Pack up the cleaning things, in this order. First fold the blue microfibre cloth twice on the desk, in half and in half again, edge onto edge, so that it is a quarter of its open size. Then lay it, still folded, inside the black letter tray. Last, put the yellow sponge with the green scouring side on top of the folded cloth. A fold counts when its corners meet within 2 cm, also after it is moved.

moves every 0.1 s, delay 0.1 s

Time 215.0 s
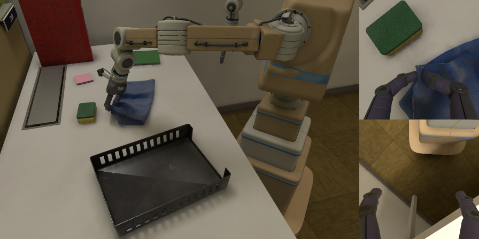C540 R559651556500600500449500414126t500426646i500574647e589570597 L432659459468594507539506592001t500511643i500493643e496574423

L493495484504485498500
L496498490502490499500t500480489
hold
hold
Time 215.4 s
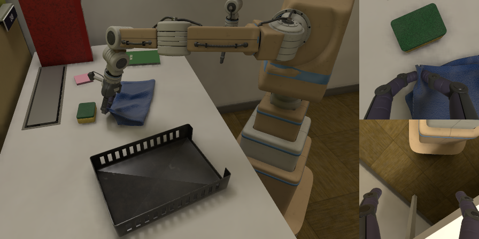C540 R559651556500600500449500414126t500426646i500574647e589570597 L429658453470595506520500598001t500511644i500493643e496574423

hold
hold
L502504499
L501509498
L501508499t500488494i500518491
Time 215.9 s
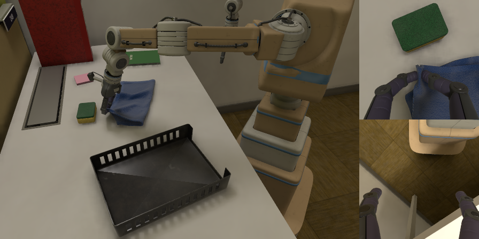C540 R559651556500600500449500414126t500426646i500574647e589570597 L429658453470595506520500598001t500511643i500493643e496575423

Lt500504500i500498500
Lt500515502i500482503
Lt500517503i500479504
Lt500514502i500481503
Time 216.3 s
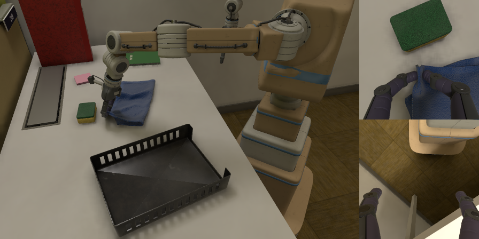C540 R559651556500600500449500414126t500426646i500574647e589570597 L428661453470595506520500598010t500516644i500489644e496576424

Lt500505500i500492501
hold
L503496500t500499500
L504488501
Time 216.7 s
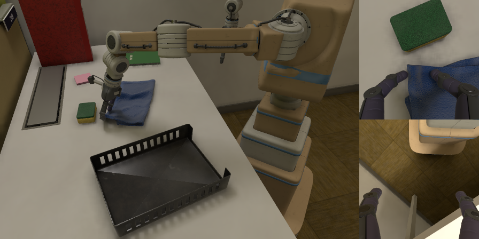C540 R559651556500600500449500414126t500426646i500574647e589570597 L428661453470595506520500598039t500528646i500472647e496576424

L505478504
L507469513500500501500
L509467523500500503500
L511475536501502505500
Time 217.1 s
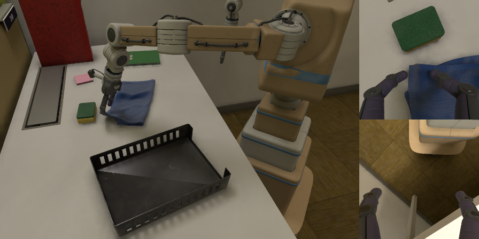C540 R559651556500600500449500414126t500426646i500574647e589570597 L430654455469595506520500598038t500528646i500472647e496572423

L512486545501503506500t500499500i500501500
L512494549500503507500
L512497551500502507500
L512497551501502508500
